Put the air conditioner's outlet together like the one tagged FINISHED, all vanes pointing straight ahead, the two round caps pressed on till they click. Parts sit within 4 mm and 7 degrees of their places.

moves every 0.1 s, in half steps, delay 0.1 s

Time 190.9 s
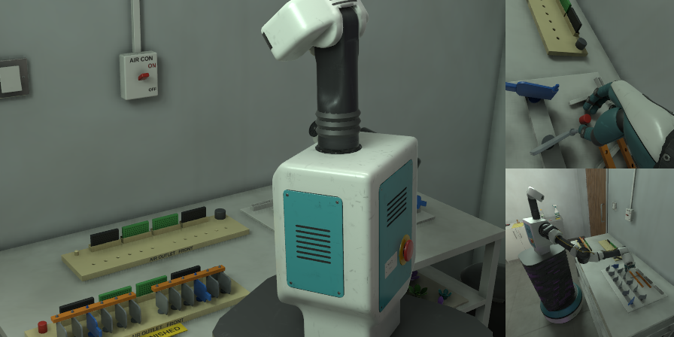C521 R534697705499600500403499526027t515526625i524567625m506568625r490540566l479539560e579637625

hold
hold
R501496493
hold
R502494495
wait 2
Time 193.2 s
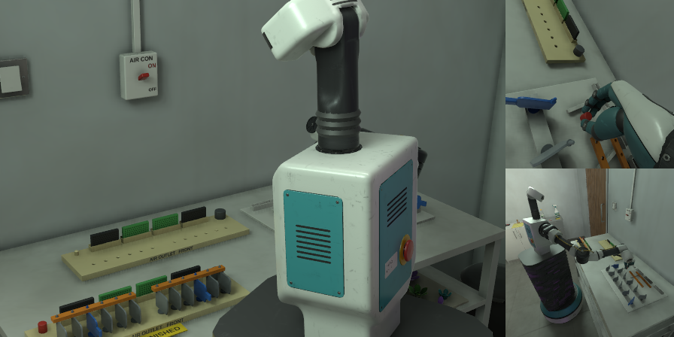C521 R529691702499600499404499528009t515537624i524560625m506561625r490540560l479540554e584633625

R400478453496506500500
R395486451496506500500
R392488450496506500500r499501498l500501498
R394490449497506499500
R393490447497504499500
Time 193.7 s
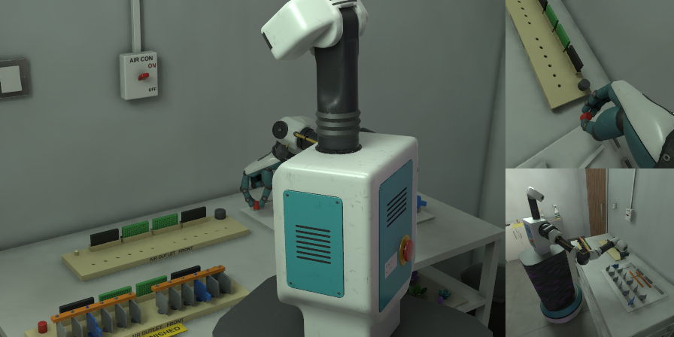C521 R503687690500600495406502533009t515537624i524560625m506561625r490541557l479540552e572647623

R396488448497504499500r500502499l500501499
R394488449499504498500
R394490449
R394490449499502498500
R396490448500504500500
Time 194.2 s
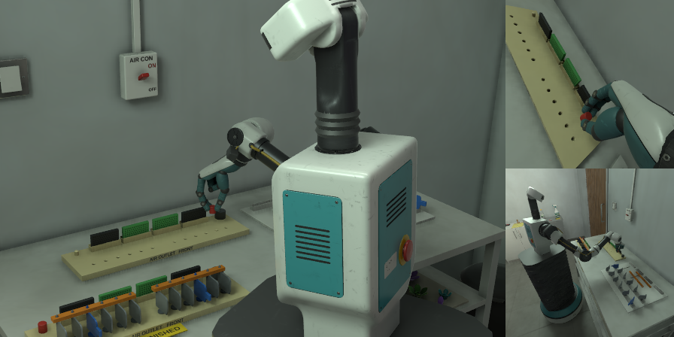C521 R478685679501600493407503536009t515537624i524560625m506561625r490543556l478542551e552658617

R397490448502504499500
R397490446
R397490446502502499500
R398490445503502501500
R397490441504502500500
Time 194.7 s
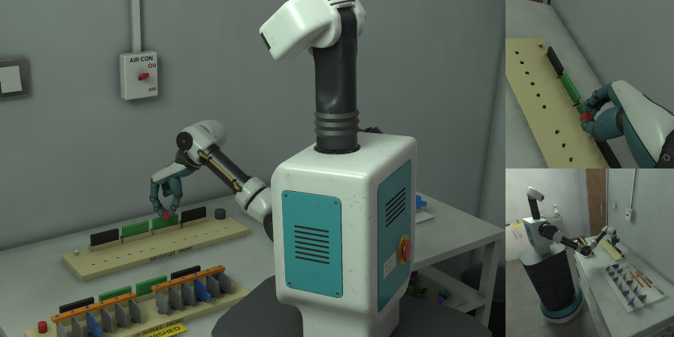C521 R448684664501600493408504539009t515537624i524560625m506561625r490543556l478542551e519661603

R399488442504502500500
R400490440504502500500
R402490439505502502500
R404492438505504502500
R409494440505504502500
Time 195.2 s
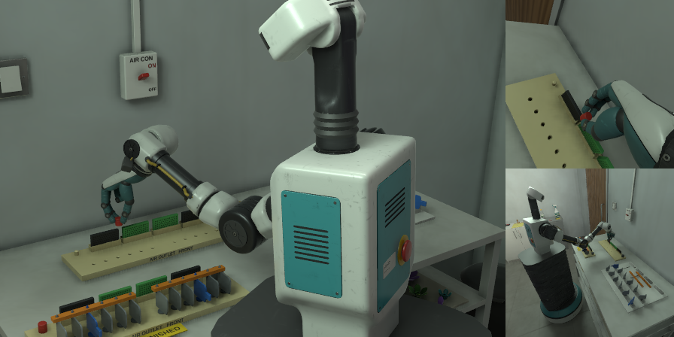C521 R421682649501600497409502540009t515537624i524560625m506561625r490543556l478542551e498655589

R419498442505502502500
R437504452505502502500
R456508465503502503500
R476506480503500503500
hold
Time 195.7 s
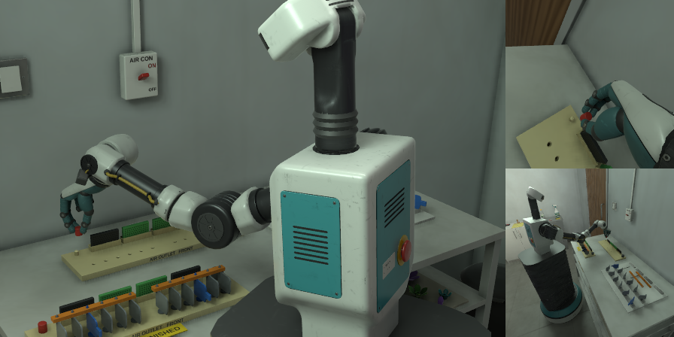C521 R404683637499600500409499542009t515537624i524560625m506561625r490543556l478542551e490649581

hold
Rt501510497m499493497
hold
hold
R502498499
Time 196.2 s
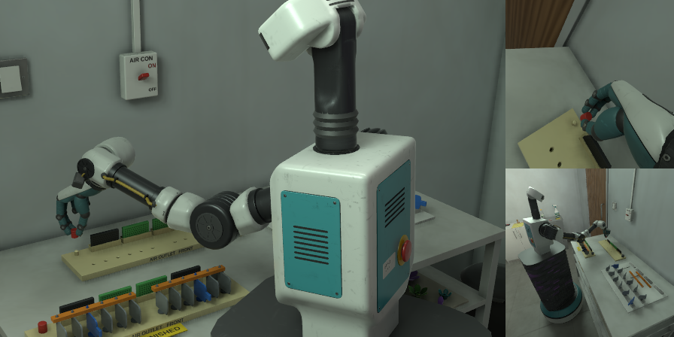C521 R404684637499600501409499542009t515536624i524560625m505560625r490543556l478542551e490650581

hold
hold
hold
R501518497498500501500
R501538497
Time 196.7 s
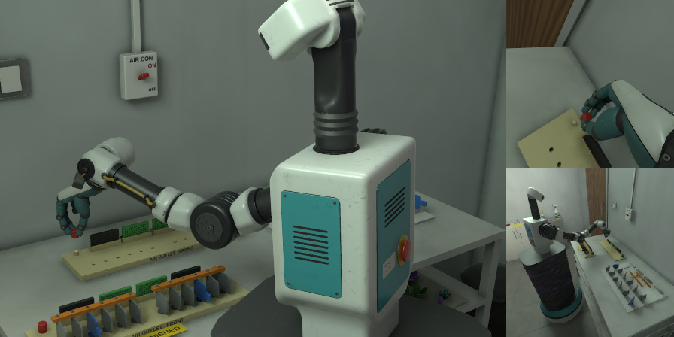C521 R404685637499600501409498542009t515536624i524560625m505560625r490543556l478542551e490650581

R503546497497502499500
R501534497
R501526497500500500500
R501520497
hold
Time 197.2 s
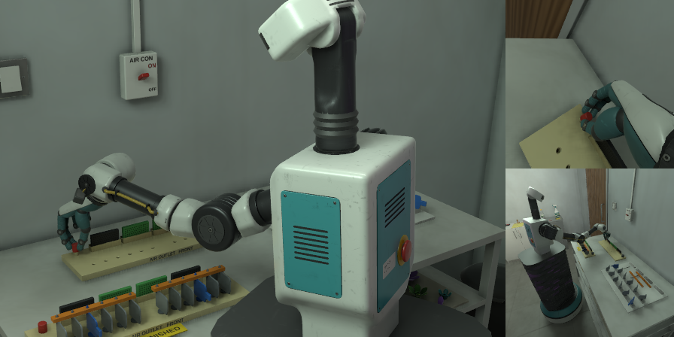C521 R404695637499600499409500542008t516536624i524559625m505560625r490543556l478542551e491651581

R502502499t499509497i499496499m501495498
Rt499511497i499496499
Rt499511496
Rt499509497i499497499m500496498
Rt500503499i500499499m500499499
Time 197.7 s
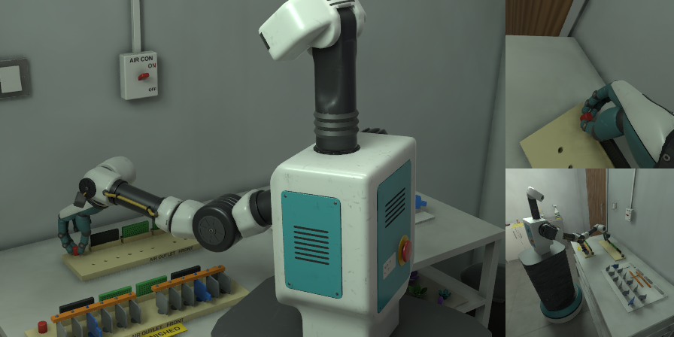C521 R404695637499600499409499542009t515536624i524559625m506560625r490543556l478542551e491651581

Rt500499500i500501500m500501500
Rt500497500i500504500m500503500
Rt500496500i500505500m500505500
Ri500504500
Rt500496500m500501501r500498502l500499502
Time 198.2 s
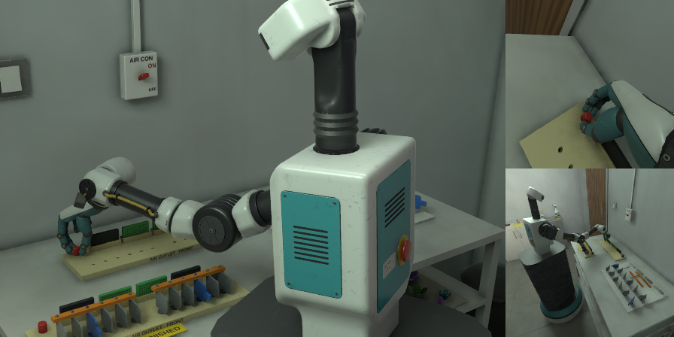C521 R404696637499600499409499542018t515531624i524564625m506565624r490543556l478542551e491651581

Rm500500501r500499504l500499503
R500492496r500497505l501498506
R500484496i500501501r500499506l500500504
R501474497m500501500r500500504l500500502
R501470497505500498500r500501503l500500502
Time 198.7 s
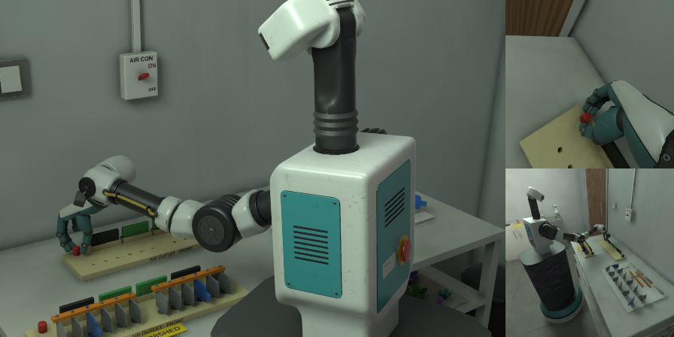C521 R404694637499600499409499542021t515529624i524566626m506565625r490540563l478540556e491651581

R498470496510500493500r500500502
R498478496r500500502
R498488496504500498500l501500501
Rr500500501
Rl500500501
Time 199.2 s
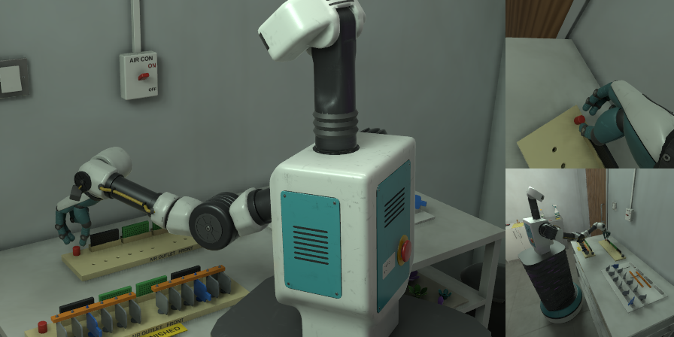C521 R404690637502600504409500543022t515529624i524566626m506566625r490541566l479540558e490650580

Rt500505500i500494500m500495500l500499501
hold
Ri500494500m500495500
Rt500504500i500494500m500495500
Rt500504500i500494500m500495500
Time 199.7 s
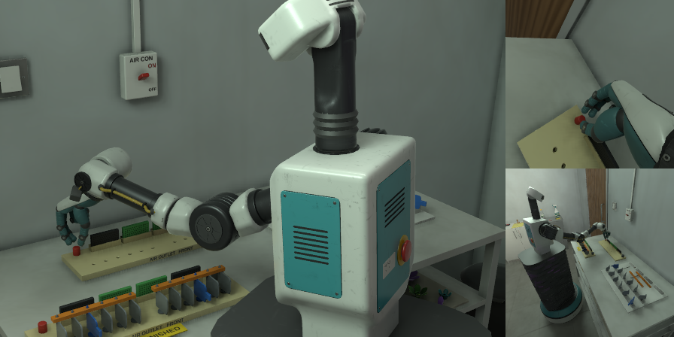C521 R404690637502600504409500542010t515534624i524558626m506559625r490541566l479539559e490650580

Rt500504500i500493500m500495500
Rt500504500i500494499m500495500
Rt500504500m500495500
Rt500505500m500496500
R501504497t500501500m500499500
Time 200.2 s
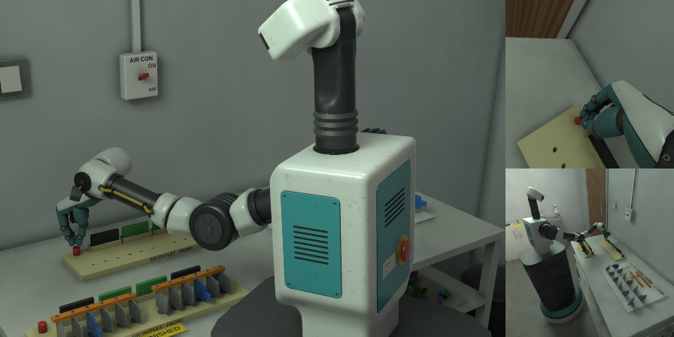C521 R404690637502600504409500542000t515539625i524550625m506552626r490541566l479539559e490650580

R503512497t500506498i499497499m500497498r500500499
R503516497t501511496i498495498m499495497r500500497l501501498
R503514497t501514495i498493498m499493497
R505518496i498493498r500500497l501500497
R505522496i498492497r500500497l500500498
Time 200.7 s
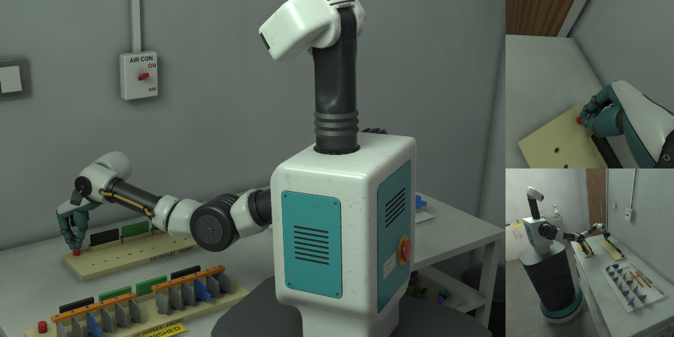C521 R404692637501600505409499543000t515542624i524549625m506548624r490541563l479540557e490650580

R505524496l500500498
Rr500500497l500500498
Rl500501498
Rr500501497l500501498
hold
R506528495r500501498l500501498
R506534495
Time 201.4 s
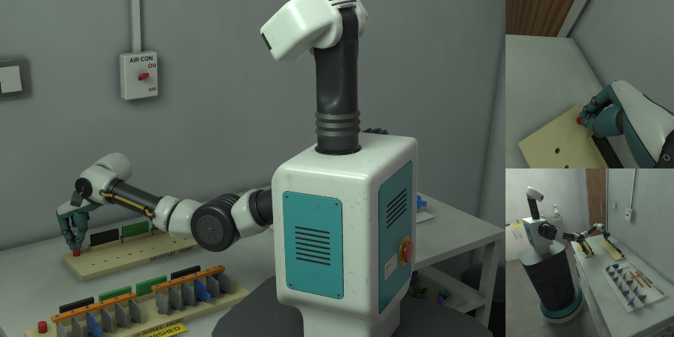C521 R404692637501600505410498543000t515542624i524548625m506548624r490541558l479541553e490650580

R508540494
R508546494r499501499l500501499
hold
R508544494
R507532497
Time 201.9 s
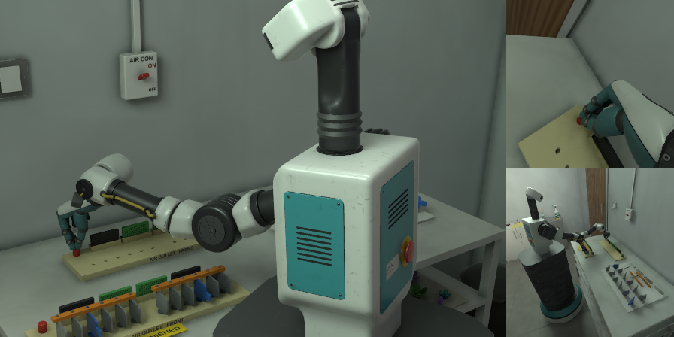C521 R404692637500600506410497543000t515542624i524548625m506548623r490542556l478542551e490651580

R505516498
R504500498
R502488499
R502484499r500501499
hold
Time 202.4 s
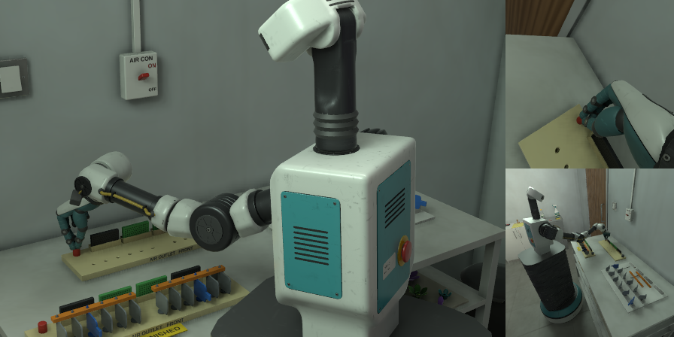C521 R404692637502600504409500542000t515542624i524548625m506548624r490542556l478542551e490650580

Rt501511496i498496498m500496498
Rt501512495i498495498m500495497
Rt502513495
hold
Rt501510496i498496498m499497498r500500501l501499501
Rt500500499i499504500m500505500r500500503l500500502
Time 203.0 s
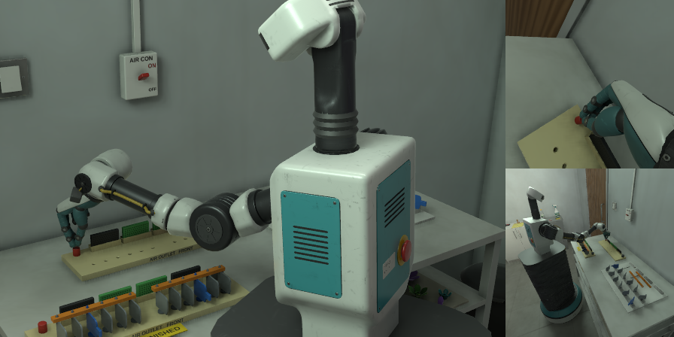C521 R404691637502600504409500543000t515543624i524549625m506549624r490543556l478542551e490650580

Rt500489501i501515502m500513501r500498507l501497505
Rt500485501i500512500m500516501r500498508l500498504
Ri500512500r500498506l500499503
Ri499505499r500499503l500500502
Ri500503500r500500502
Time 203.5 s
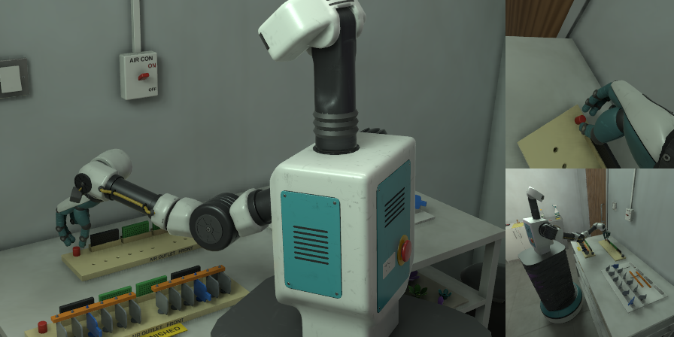C521 R404691637502600504409500542022t515529624i524565626m506566625r490540565l478540556e490650580

Rl500500502
R501504497498500501500r500500501
R501514497496500502500
R502522499495500504500l501500501
R504522498495500504500
R504516498
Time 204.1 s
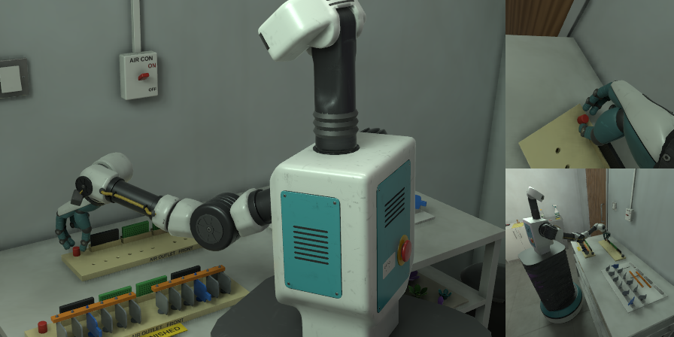C521 R404695637500600501409499542023t515528625i524566626m506566625r490540566l478540559e491651581

R501506497l500499501
hold
R501496497
hold
Rt500505500i500494500m500495500
hold
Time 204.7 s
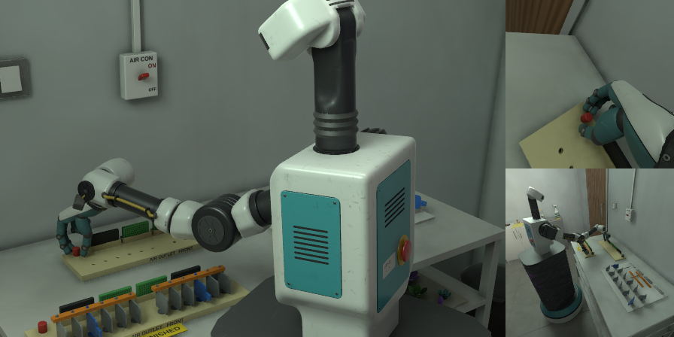C521 R404696637500600500409499542021t515529625i524565626m506565625r490540566l478539560e491651581

Rt500505500i500494500m500495500
Rt500505500i500494500m500495500
Rt500505500i500494500m500495500
Rt500500499i500499500m500495500
Rt500503499i499497499m500499500
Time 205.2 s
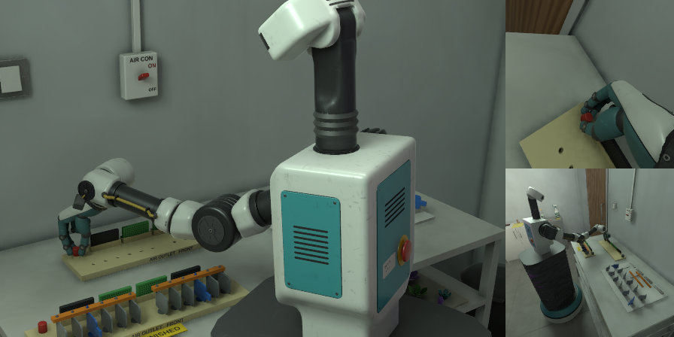C521 R404696637499600500409499542010t515533625i524558626m506558626r490540566l478539560e491651581

Rt500505499i499496499m500499499r500500498l501500499
Ri499496499r500500497l501501498
R501492497501498502500
R501490497l500501498
R501488497
hold
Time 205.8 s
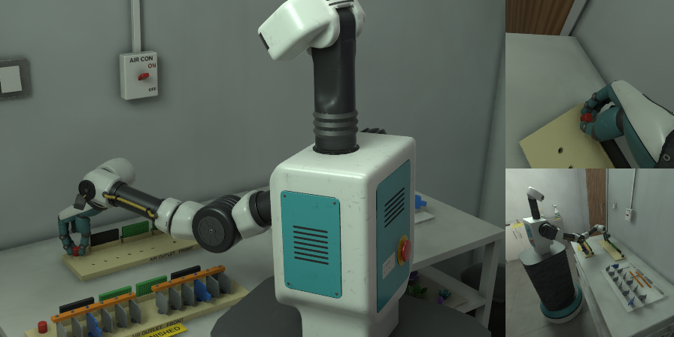C521 R404696637499600500409499542010t515533625i524557626m506558625r490540563l479540557e491651581

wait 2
Rt500503499i500498499
Rt500501500i501500500m500499500
Rt500498500i500502500m500502500
Rt500496500i500504500m500504500
Rt500492499i499511499m500509499r500500501l500500501
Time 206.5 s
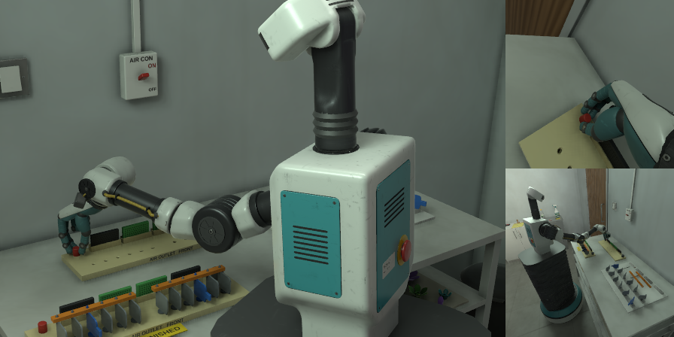C521 R404695637498600501409498542013t515531625i525559626m506559626r490540563l479540557e491651581

Rt500495499i499508499m500507499r500500502
Rm500504500l500500501
Rt500501500i500501500l500500501
R505484496i500499500r500500501
R511464495
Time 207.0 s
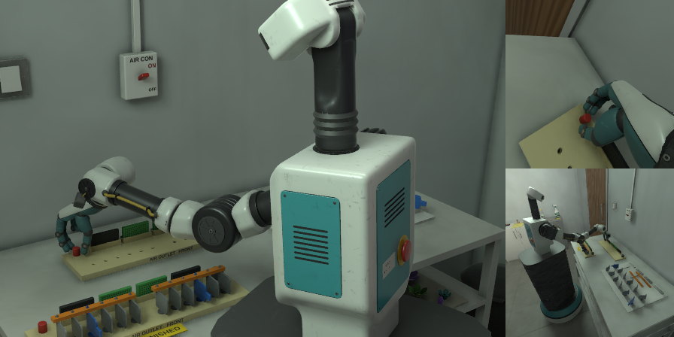C521 R404694637499600501409499542026t515527625i524567625m506567625r490540565l478540558e491652581

R528448489500494500500
R552444483502488499500l501499501
R575450477504480500500
R592460470504472500500
R602470467504466500500
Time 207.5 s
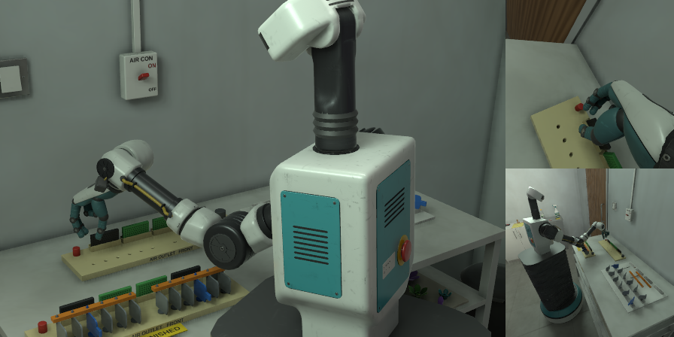C521 R418683633498600503405497529025t515527625i524566625m506567625r490540566l479539559e500663579

R603478467507462501500
R603484467507460501500
R603486467507460501500
R604486468506460499500
R606486468504458500500
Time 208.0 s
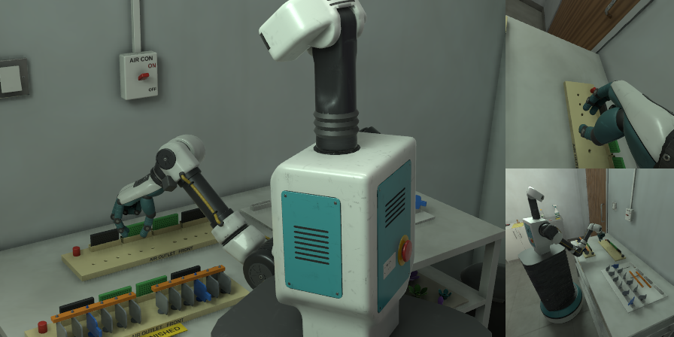C521 R445678626494599509400494496025t515527625i524566625m506567625r490540566l479539559e521676583

R608486467504460500500
R606488468505464502500
R596494470504470500500
R576504474502478499500
R551508481500488500500
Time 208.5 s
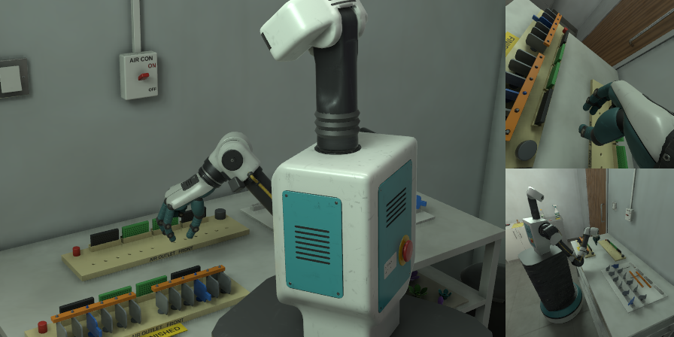C521 R470677619490599512406494467025t515527625i524566625m506567625r490540566l479539559e556676599

R526506488500494500500
hold
hold
hold
hold
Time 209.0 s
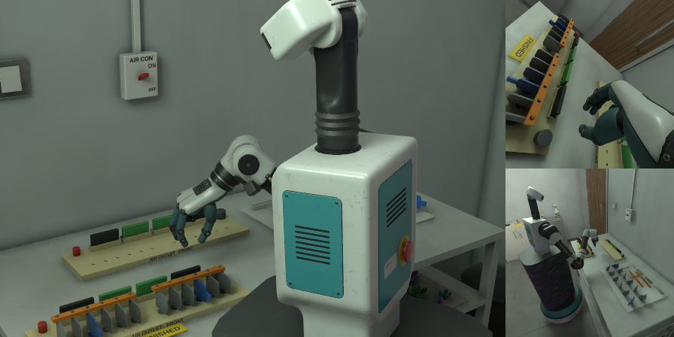C521 R473678618490599512407494465025t515527625i524566625m506567625r490540566l479539559e563673602

hold
B499498499
B498494498
B496488496
B493481494
B491475492
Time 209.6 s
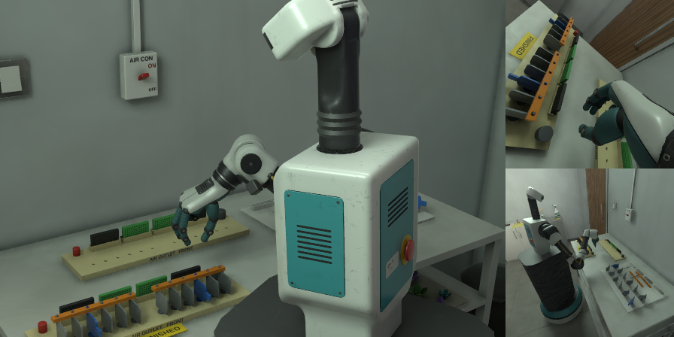C521 R475678620490599512406495465025t515527625i524566625m506567625r490540566l479539559e566673603

B489471491
B488467489
B486463488
B485460487
B484457486
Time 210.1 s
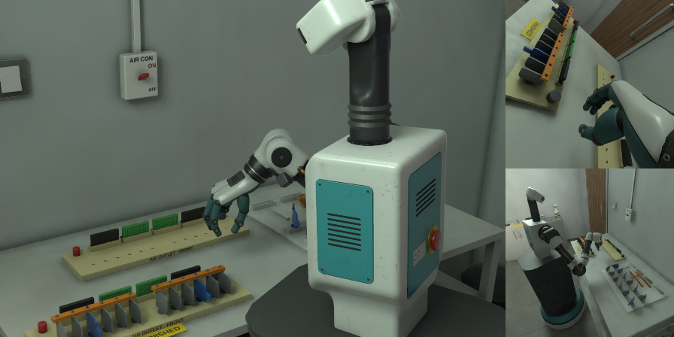C521 R495678635490599512405494469025t515527625i524566625m506567625r490540566l479539559e587673616

B483455485
B483453485
B483453485
B483454485
B483456485
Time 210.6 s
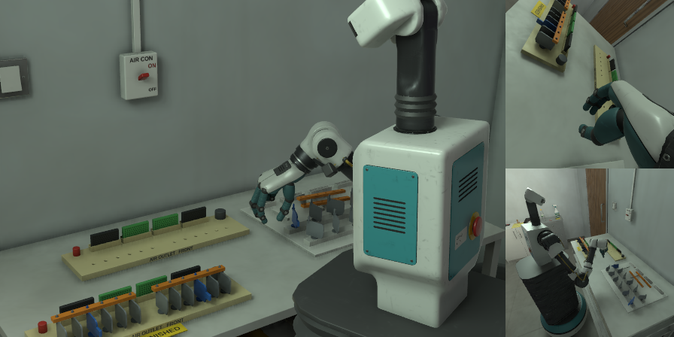C521 R522678653491599512403494475025t515527625i524566625m506567625r490540566l479539559e613673629

R500496496500500500500 B484458486
B485460487
B487464488
B489468489
B490473491
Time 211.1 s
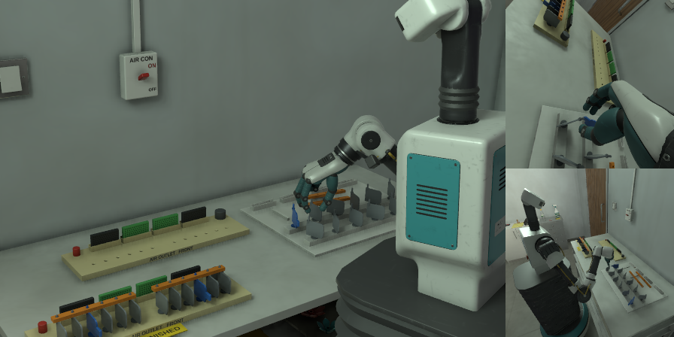C521 R547678668491599513402494479025t515527625i524566625m506567625r490540566l479539559e635673639

B492478493
B494484495
R497496497 B496490496
hold
hold
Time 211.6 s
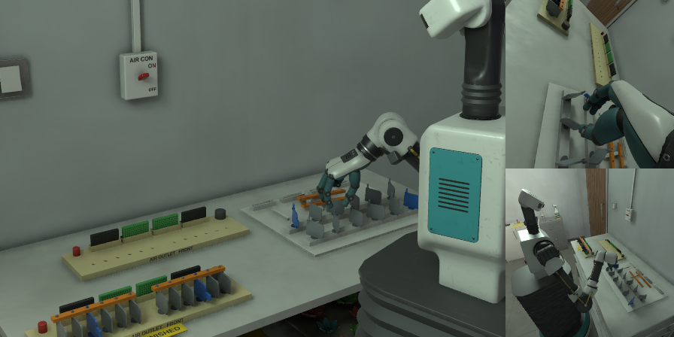C521 R558678674492599513402494482025t515527625i524566625m506567625r490540566l479539559e643674642

hold
hold
hold
hold
hold
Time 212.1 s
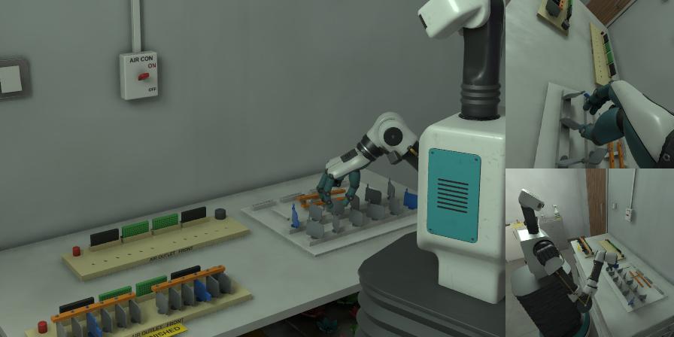C521 R557678674492599513402494482025t515527625i524566625m506567625r490540566l479539559e644673643

hold
hold
R498520496t500506500i500495500m500495500
R499542494
R499550494i500495500m500495500
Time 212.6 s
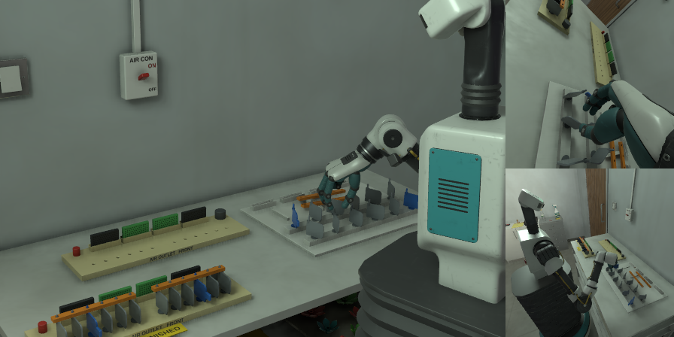C521 R558681674492599513402494482019t515530625i524564625m506564625r490540566l479539559e644674642

R500538496500500500500t501505498m500498499
R499522498t500501500i501500500
Ri500499500m500499500
hold
hold
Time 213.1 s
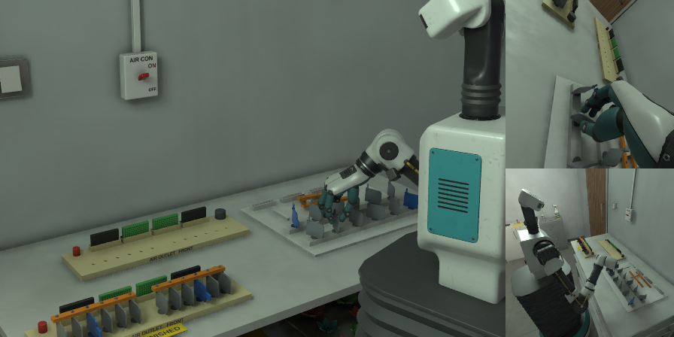C521 R558688674492599513402494481012t515533625i524560625m506560625r490540566l479539559e644678636

hold
Ri500501500
R498496496
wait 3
Rt500506500i500495500m500495500
hold
Rt500506500i500495500m500495500
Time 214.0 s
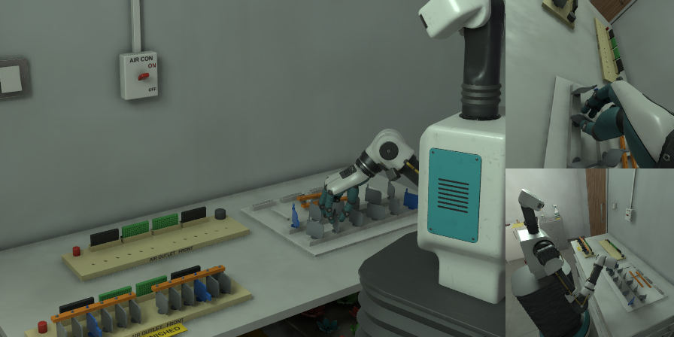C521 R557688674492599513402494481005t515537625i524557626m506557625r490540566l479539559e643678636

Rt500506500i500494500m500495500
R499492498m500495500
R499486498t501505498i499498499m500499499
R499478498t501512495i499497498m500497497r500500498l500500498
R499470498t502518493i498494497m500494496r500500497
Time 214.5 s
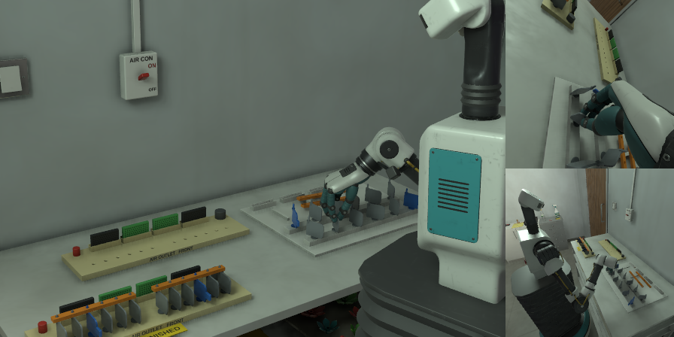C521 R557686674492599513402494482000t515540625i524555626m506555625r490540566l479539559e643677637

R494460501500498500500i498493497m500493496r500500497l501500497
R484452503i498492497m499492496r500500497
R464452512500494500500r500500497l501501498
R439458521500488500500r500500497l500500498
R416468527500480500500r500500497l500500498
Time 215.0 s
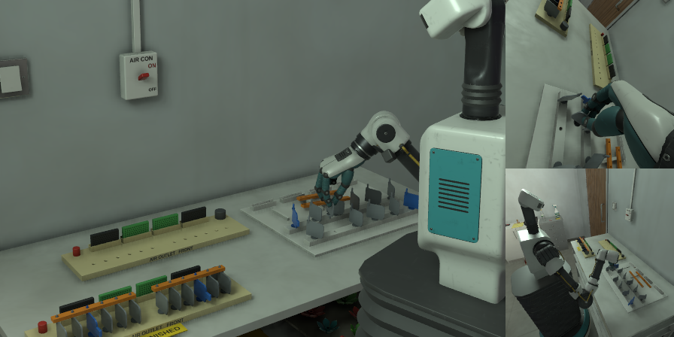C521 R550676677491599512403494477000t515541624i523555626m506554625r490540561l479540555e629676642

R400476527500474500500
R396486523502470499500r500501497l500501498
R396490518502468499500
R395492510503470501500
R393492502503472501500r499501499l500501499
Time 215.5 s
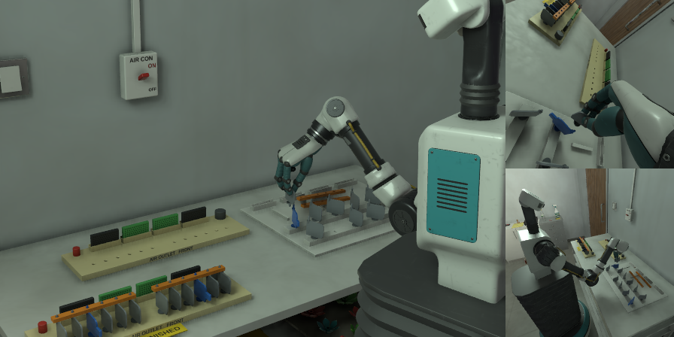C521 R523673682489599509412494453000t515541624i523555626m506554625r490541557l479540552e592667641

R393496496503478501500
R393498491501484502500
R398504487500490500500r500501499l500501499
R409508484
R426516483
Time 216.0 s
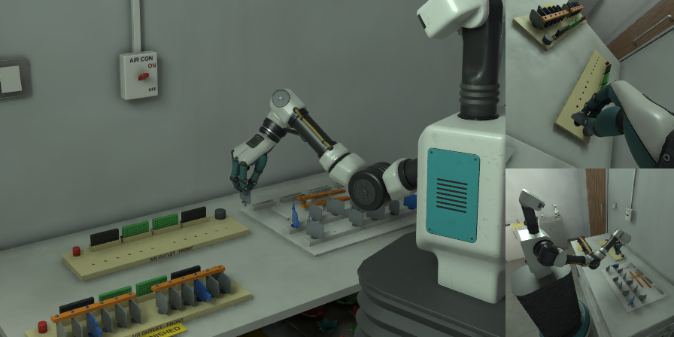C521 R496674680488599507420495441000t515541624i523555626m506554625r490542556l478542551e571650638

R452526486
R475526494
R489514496
R499500498
hold
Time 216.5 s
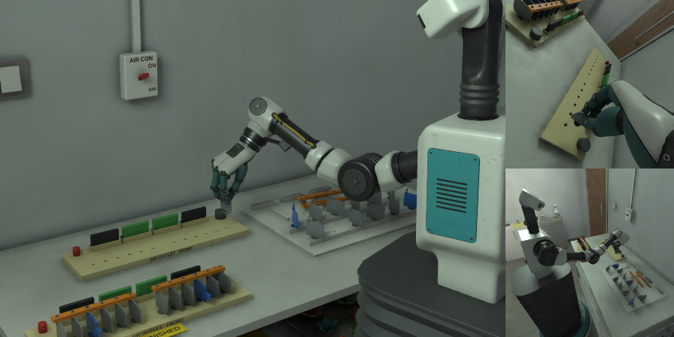C521 R489679678488599508419495441000t515541624i523555626m506554625r490542556l478542551e567647636

hold
hold
hold
R502498499
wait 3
R502518495499498503500
